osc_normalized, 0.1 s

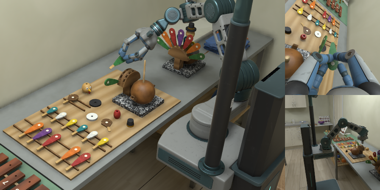R 537 -67 227, 35 72 -60, 92 -37 9, 21, tips 0 -7 156, 14 0 157, 0 33 157, -31 0 157. Base. Camera -515 1151 1114, 51 -66 -56, -76 -64 6

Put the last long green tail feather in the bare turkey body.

[-0.003, -0.144, -0.024, -0.018, -0.129, 0.013, 0.93, 0.000, 0.000, 0.000, 0.000, 0.000, 0.000, 0.000, 0.000, 0.000, 0.000, 0.000, 0.000, 0.000, 0.000, 0.000]
